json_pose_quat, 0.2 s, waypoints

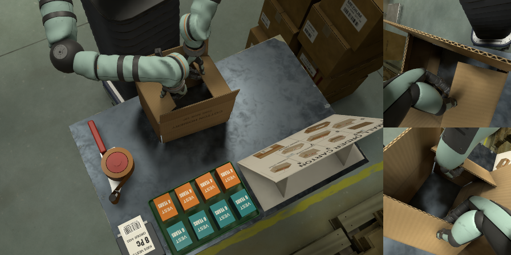R 478 -152 1035, -33 -47 -82, 35 75 -57, 0, tips 11 29 104, 18 38 104, 3 41 103. L 476 -17 1037, 46 39 -80, 33 76 56, 0, tips 14 -35 103, 19 -46 104, 3 -45 106. Base. Camera 947 -412 2092, -29 23 -93, 58 82 2
{"right": {"position": [0.478, -0.152, 1.035], "rotation": [0.110, -0.219, -0.928, 0.281], "gripper": 0.000, "thumb": [0.011, 0.029, 0.104], "index": [0.018, 0.038, 0.104], "middle": [0.003, 0.041, 0.103]}, "left": {"position": [0.476, -0.017, 1.037], "rotation": [0.184, 0.234, 0.919, 0.260], "gripper": 0.000, "thumb": [0.014, -0.035, 0.103], "index": [0.019, -0.046, 0.104], "middle": [0.003, -0.045, 0.106]}, "base": [0.000, 0.000, 0.000]}

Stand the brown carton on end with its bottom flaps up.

{"right": {"position": [0.480, -0.155, 1.032], "rotation": [0.119, -0.247, -0.922, 0.273], "thumb": [0.018, 0.061, 0.087], "index": [0.015, 0.024, 0.097], "middle": [0.004, 0.031, 0.097]}, "left": {"position": [0.474, -0.016, 1.037], "rotation": [0.191, 0.262, 0.911, 0.254], "gripper": 0.001, "thumb": [0.015, -0.063, 0.087], "index": [0.018, -0.037, 0.100], "middle": [0.004, -0.030, 0.096]}, "base": [0.000, 0.001, -0.001]}
